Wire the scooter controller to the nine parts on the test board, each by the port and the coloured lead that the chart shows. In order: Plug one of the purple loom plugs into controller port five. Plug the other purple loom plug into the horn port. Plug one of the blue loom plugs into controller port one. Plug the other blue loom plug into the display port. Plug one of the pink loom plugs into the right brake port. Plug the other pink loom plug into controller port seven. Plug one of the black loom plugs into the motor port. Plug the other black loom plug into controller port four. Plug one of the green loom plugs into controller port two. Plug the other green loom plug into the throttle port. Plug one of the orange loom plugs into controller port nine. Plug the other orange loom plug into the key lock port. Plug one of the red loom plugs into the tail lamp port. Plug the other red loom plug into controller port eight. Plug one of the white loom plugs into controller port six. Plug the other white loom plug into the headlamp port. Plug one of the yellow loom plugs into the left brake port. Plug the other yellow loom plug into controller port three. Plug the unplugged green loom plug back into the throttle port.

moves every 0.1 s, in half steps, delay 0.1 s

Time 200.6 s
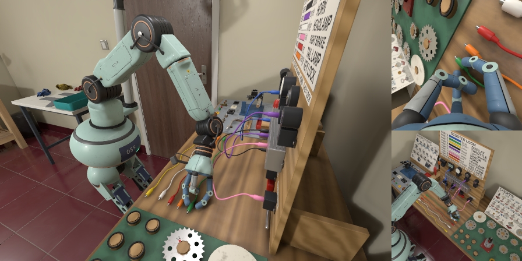C528 R492614345474570434526571565029t500528603i517509646m484510646e467498409

Ri499501500
Ri501505501m499504502
Ri502509502m499507503
Ri503512502m499510504
Ri491503501m511501501
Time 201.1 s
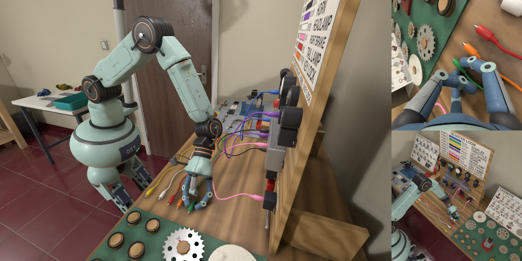C528 R492615345474570433525572565026t500528603i516507646m484507646e467499409

Ri482494491m519493489
Rm518494489
R500506498i487497493m514497491
Ri487501495m513501494
Ri488502495
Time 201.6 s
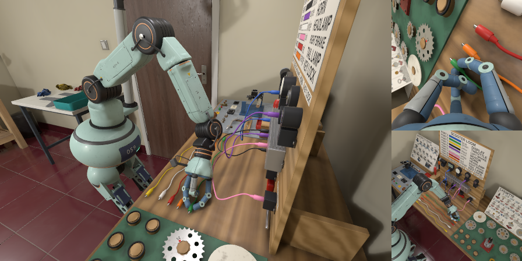C528 R492616345474570433525572565019t500528603i512503645m489502644e467499409

hold
Rt500500498
hold
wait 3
Rt500500501i481493488m518493488
hold
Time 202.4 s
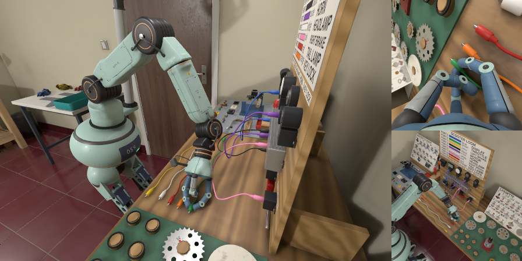C528 R492616345474570433525572565019t500528601i512504645m489503644e467499409

hold
Rt500500501i482496490m518498490
Ri482498491
Rt500500499m517500492
hold
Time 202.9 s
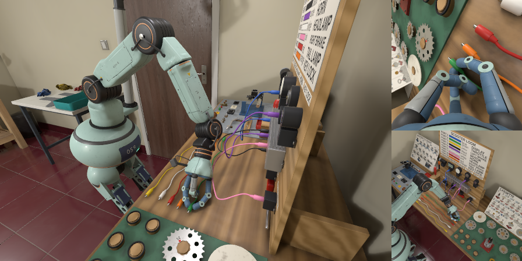C528 R492616345474570433525572565018t500528602i512501643m489499642e467499409

hold
hold
R496488506
R487476513
R461474521
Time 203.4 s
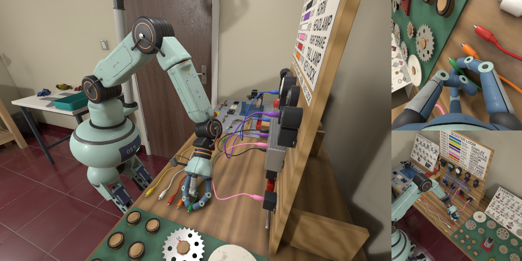C528 R492615345474570433525572565018t500528601i512501643m489499643e467498410

R436480528
R416488538
R409492550
R432490567500500502500
R462484585502496502500
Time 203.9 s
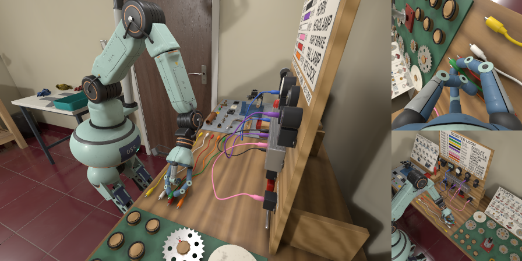C528 R475610354475570433525572565018t500528601i512501643m489499643e460487413

R497474598510482499500
R521464609520470497500
R535460602527462490500
R544458589533458486500
R552456581535456482500
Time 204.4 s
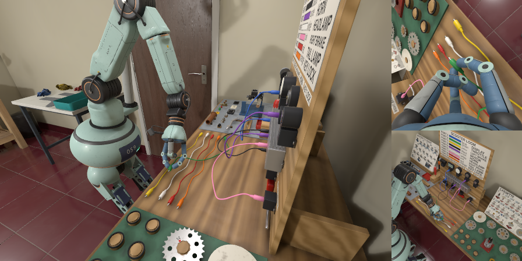C528 R475603381491578438513562577018t500528601i512501643m489499643e450473428

R557452574535456478500
R565448566532454474500
R570446555528454472500
R577448543524456470500
R582454530520460471500
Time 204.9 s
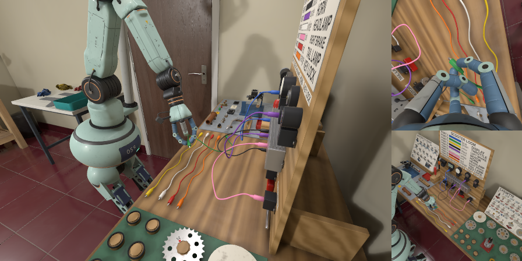C528 R491590400529590467487538592018t500528601i512501643m489499643e429460434

R590458520518458471500
R601458511516456469500
R608460503512454465500
R612464496510454463500
R613470488506458464500
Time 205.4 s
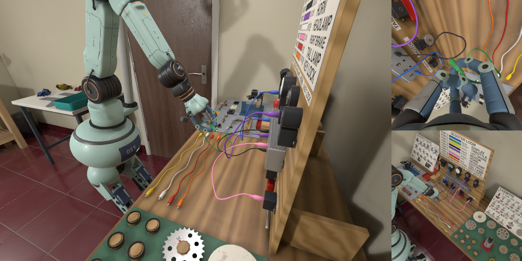C528 R517580407559580498460531586018t500528601i512501643m489499643e431461430

R615476484502462464500
R611480480500470466500
R599486475498482474500
R579490477497490482500
R557494482
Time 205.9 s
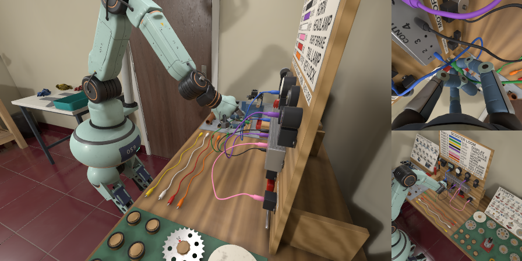C528 R546574403576561521446543572018t500528601i512501643m489499643e446472420

R537496487
hold
hold
hold
hold
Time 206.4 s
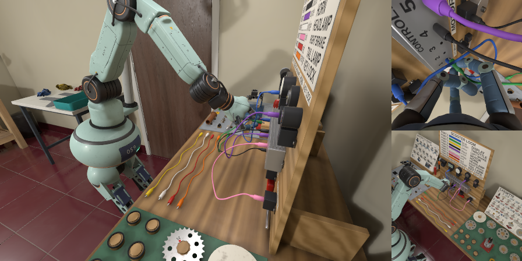C528 R555573401578559522446546570018t500528601i512501643m489499643e450476418

R502500500500500498500
hold
hold
hold
R502500498
R512502495
